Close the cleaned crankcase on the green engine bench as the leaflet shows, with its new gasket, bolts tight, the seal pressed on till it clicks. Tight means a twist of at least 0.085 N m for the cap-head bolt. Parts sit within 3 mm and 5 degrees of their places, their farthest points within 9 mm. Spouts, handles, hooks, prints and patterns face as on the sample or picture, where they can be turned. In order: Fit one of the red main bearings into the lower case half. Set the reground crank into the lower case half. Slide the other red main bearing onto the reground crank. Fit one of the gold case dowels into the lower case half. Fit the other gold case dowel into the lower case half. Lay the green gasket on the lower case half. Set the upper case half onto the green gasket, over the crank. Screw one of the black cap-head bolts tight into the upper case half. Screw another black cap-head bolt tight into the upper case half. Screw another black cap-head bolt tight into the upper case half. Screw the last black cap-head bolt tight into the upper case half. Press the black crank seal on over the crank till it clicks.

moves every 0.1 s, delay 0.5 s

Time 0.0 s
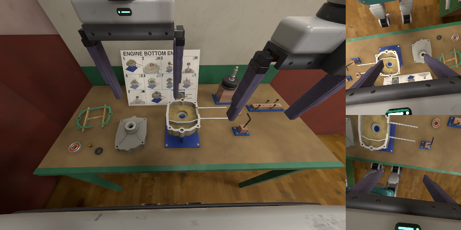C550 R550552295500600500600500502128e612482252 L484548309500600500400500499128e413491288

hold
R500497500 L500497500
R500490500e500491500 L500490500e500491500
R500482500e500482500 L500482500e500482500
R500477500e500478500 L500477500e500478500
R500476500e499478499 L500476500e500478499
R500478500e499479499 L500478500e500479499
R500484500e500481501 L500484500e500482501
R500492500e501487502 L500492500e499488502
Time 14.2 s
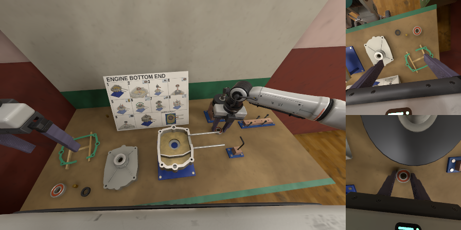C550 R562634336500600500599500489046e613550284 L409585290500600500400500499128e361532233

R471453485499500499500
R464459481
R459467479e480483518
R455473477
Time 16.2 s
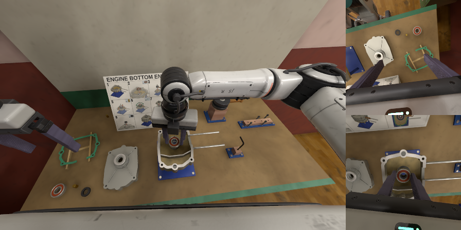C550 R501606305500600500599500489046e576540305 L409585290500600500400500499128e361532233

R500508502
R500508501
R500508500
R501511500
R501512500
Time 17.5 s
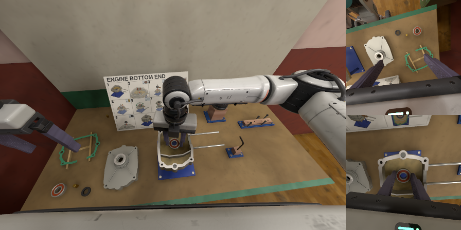C550 R501610306500600500599500489046e576543306 L408585290500600500400500499128e361532234

R500500500500500500509
hold
hold
R500499500
R501495500
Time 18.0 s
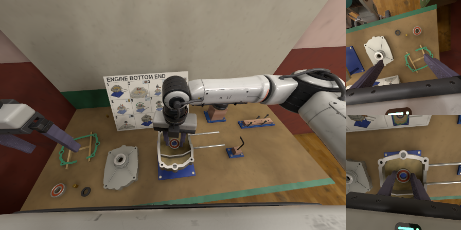C550 R501610306500600500599500489046e576542305 L408585290500600500400500499128e361532233

R501491500
R500493500
R499497500
hold
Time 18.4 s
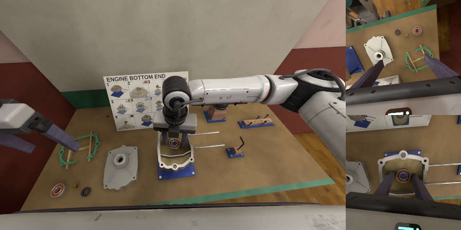C550 R501610306500600500599500489055e576542305 L408585290500600500400500499128e361532233

hold
R500500500500500500472
hold
hold
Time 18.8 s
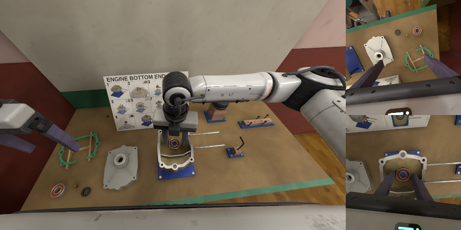C550 R501607306500600500599500489055e577541305 L409585290500600500400500499128e361532233

hold
R500501500
R500504500
R500507500
R500509500
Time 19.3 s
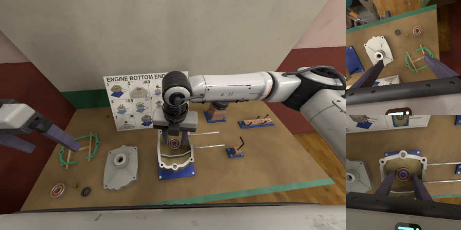C550 R501607306500600500599500489042e576541305 L409585290500600500400500499128e361532233

R500510500
R501514500
R501515500
hold
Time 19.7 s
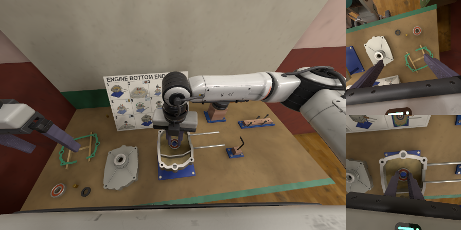C550 R501608306500600500599500489027e576541305 L409585290500600500400500499128e361532233

hold
hold
hold
R501511500
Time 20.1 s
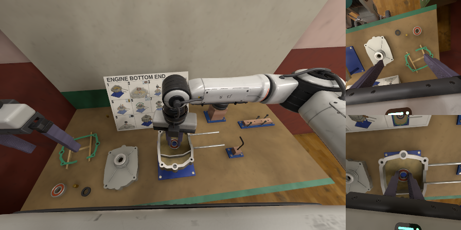C550 R501609306500600501599500489027e576542306 L409585290500600500400500499128e361532234

R501508500
R501504500
R501500500
R501492500
R501482500
R501471501
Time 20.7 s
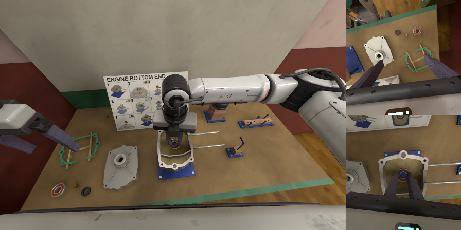C550 R501609306500600500599500489027e576542306 L408585290500600500400500499128e361532234

R504465504
R514463513
R525464523500500500520
R533468531
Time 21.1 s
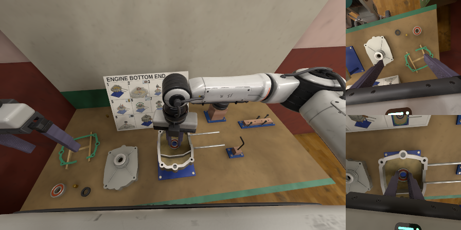C550 R501608306500600500599500489027e577541305 L408585290500600500400500499128e361532233

R537473535
R539477536
R540480537
R541483538500500499500e519483489
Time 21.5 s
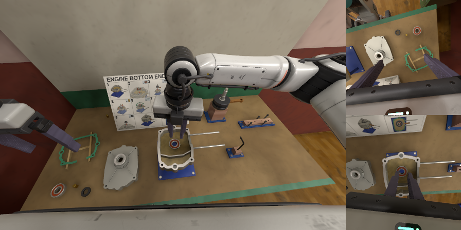C550 R505593309499600501599501489027e579534305 L409585290500600500400500499128e361532233

R541485538e515481490
R541487539e511488492
R541490539
R542493539
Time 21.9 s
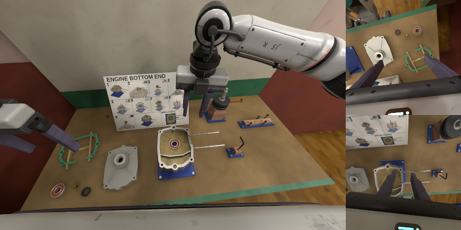C550 R521580323499600500599501489047e591528301 L409585290500600500400500499128e361532233

R542497539
R538504536
R532511531
R520515520
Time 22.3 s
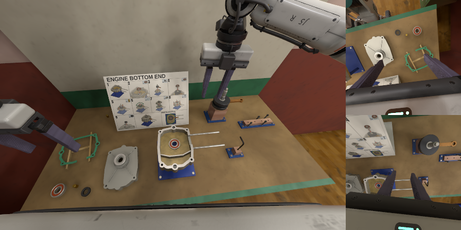C550 R539573340499600500599501489047e598522296 L409585290500600500400500499128e361532233

R509516509
R502510503
hold
hold
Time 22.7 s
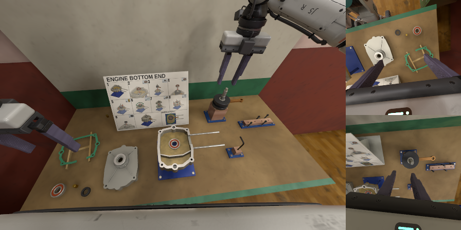C550 R558572357499600499599501489047e598522296 L408585290500600500400500499128e361532233

hold
R500508501
R500516501
R500523500
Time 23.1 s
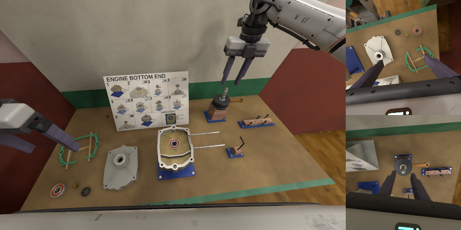C550 R564577362500600500599500489047e598524297 L408585290500600500400500499128e361532233

R500527500
R500529500
R500528500
R500524500
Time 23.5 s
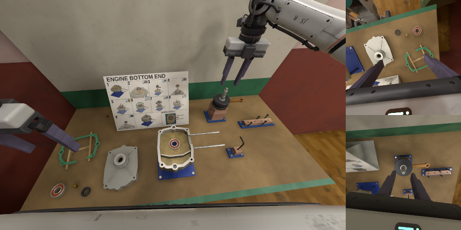C550 R564579362500600500599500489047e598525297 L409585290500600500400500499128e361532233

R500518500
R500510500
R500505500
R500502500
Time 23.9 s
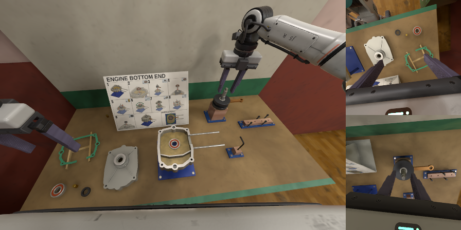C550 R564590362500600500599500489047e599530297 L409585290500600500400500499128e361532233

hold
R500500500500499500460
R500500500500499500460
R500500500500500500460
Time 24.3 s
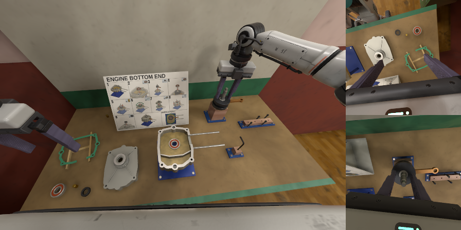C550 R564598362500600500599500489047e599534297 L409585290500600500400500499128e361532233

hold
R500500500500500500468
hold
hold
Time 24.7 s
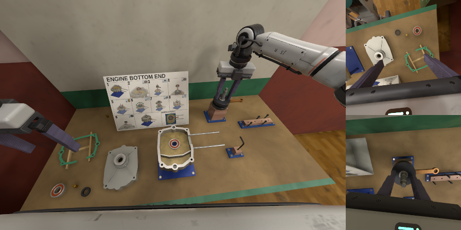C550 R564599362500600500599500490047e599534296 L409585290500600500400500499128e361532233

hold
hold
hold
hold
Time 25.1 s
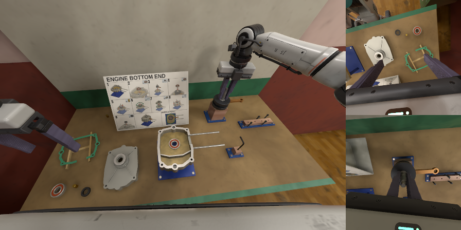C550 R564599362500600500599500490019e599534296 L408585290500600500400500499128e361532233

R500493500
R500483500
R499466501
R499452501
R499443500
R498444498
R492452493
R484462485
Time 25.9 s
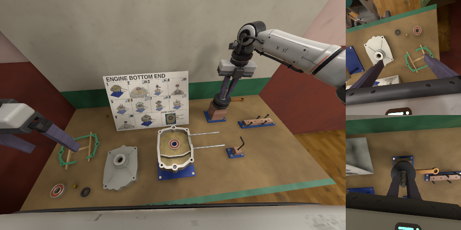C550 R564597362500600499599500490019e599533296 L408585290500600500400500499128e361532233

R474469476e501481495
R466476468e503480493
R463482464e500485496
R462486463e498483496
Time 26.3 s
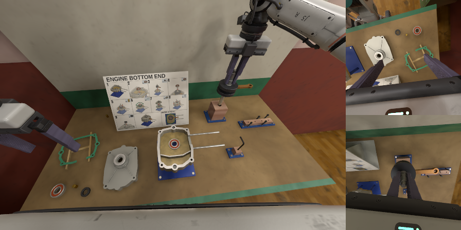C550 R563574362500600500599500490019e597524297 L408585290500600500400500499128e361532233

R461489464e495483497
R461491463e490487501
R460493463e488491503
R460494463e485491504
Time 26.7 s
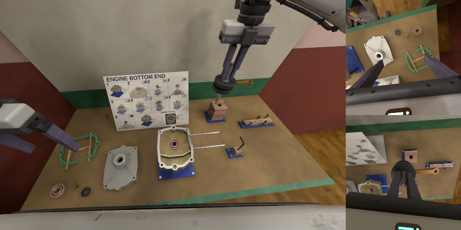C550 R551563350500600500599500490019e597516295 L408585290500600500400500499128e361532233

R461495463e482491505
R461496464e479491506
R461498464e476491506
R462501465e474492506
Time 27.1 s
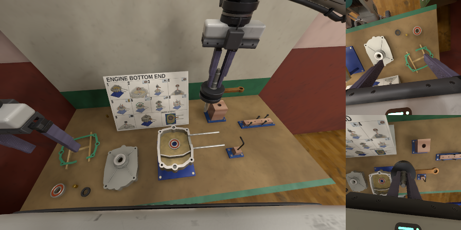C550 R533560334500600500599500490019e595510294 L408585290500600500400500499128e361532233

R467503469e476494505
R474506475e479496504
R485513485e488502504
R494519495e497507504
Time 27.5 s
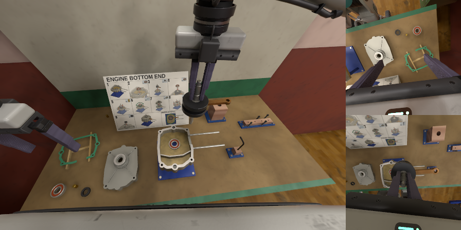C550 R516560318500600500599500490019e588507297 L408585290500600500400500499128e361532233

R500518500e500510504
R501513500e500508503
R500505500e500502501
Re499497499
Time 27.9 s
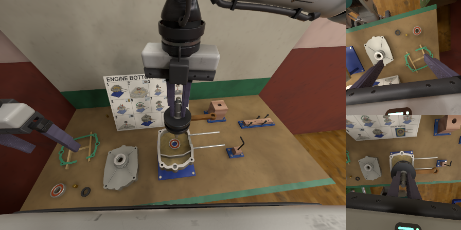C550 R502564306500600500600500490019e577505300 L409585290500600500400500499128e361532233

hold
hold
hold
hold
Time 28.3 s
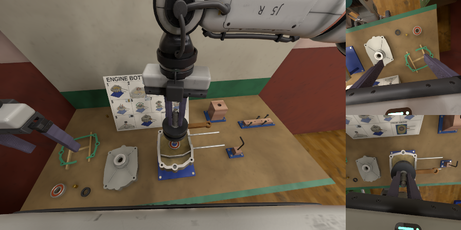C550 R501573305499600500599501490019e576509301 L408585290500600500400500499128e361532233

R500495499
hold
R500495499
hold
R500496499
hold
R500499499
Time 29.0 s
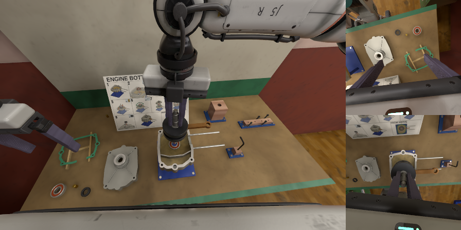C550 R502573306500600500599500490019e576509301 L408585290500600500400500499128e361532233

R499505500500499499500
R499510500
R500514500
R500516499
R501515499
R500517499
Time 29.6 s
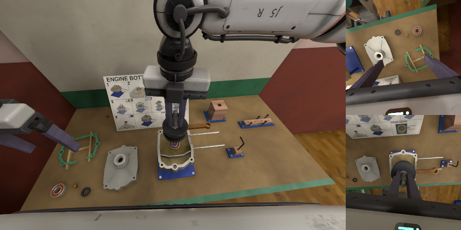C550 R501574305500600500600500490019e576509301 L409585290500600500400500499128e361532233

R501520500
R501520500
R501519499
R501519499
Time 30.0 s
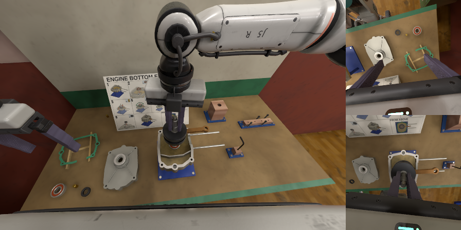C550 R501580306500600500600500491019e576512303 L408585290500600500400500499128e361532233

R501520499
R501520499
R501520499
R501519499e499509502
